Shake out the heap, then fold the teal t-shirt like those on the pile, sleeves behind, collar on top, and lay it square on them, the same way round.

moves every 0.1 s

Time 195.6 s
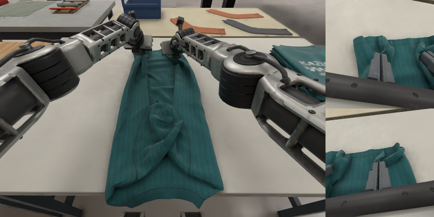C548 R508582415479559578597501526002e538539303 L479580411510571569599500485003e447537306 E500548

R508503500498502499500 L501504500
R509503501498502499500 L501504500
R510503501499502499500 L501503500
R510503501499502500500e508501503 L500503500
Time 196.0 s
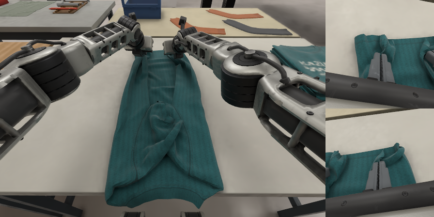C548 R511582415481560578597500523002e539539303 L479581411510571569599500485003e448538306 E500548

R511503501498503500500e511499502 L500503500
R511503500 L500503501
R508503500
R505503500499501499500 L500502500
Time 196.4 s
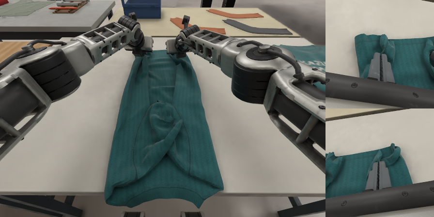C548 R514582415482561577598501521002e544537305 L479581411511571569599500485003e448538306 E500548

hold
hold
hold
hold
R501502500499500499512 L499501500499499501511
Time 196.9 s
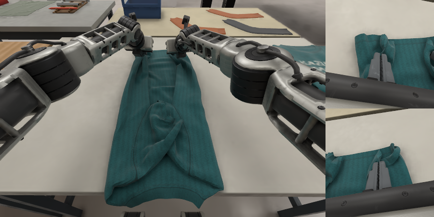C548 R514582415483561577598501521002e543537305 L479581411511571569599500485003e448538306 E500548

R502500499499501498518 L499500500498499501517
R501497499 L500499500
R501493499 L500495499
R499488497 L500490497
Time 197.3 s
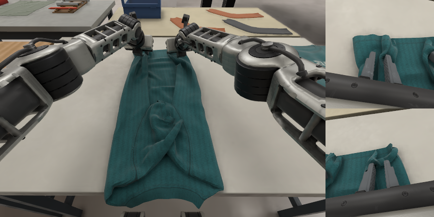C548 R514581415485562577598499520020e545535305 L479580411509572568599500486020e449537306 E500548

R501482495500500500506 L499484495500500500506
R504473492e531478503 L497476492e477489500
R506470487499499500503e536475501 L495472487500501500503e470486501
R509477478497494497500e541473497 L494479479498506503500
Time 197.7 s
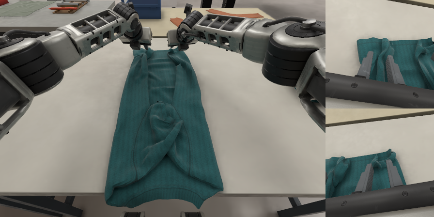C548 R516571411485562577598499520029e558527306 L478572407510572568599501486029e439534306 E500548

R511489469495489494503e543476495 L493489471495511505503
R512494466494487493500e541481492 L493494468494513506500
R512494465493487492503e536485490 L493493467494514506503
R511495465493487492500 L494493467494514506500
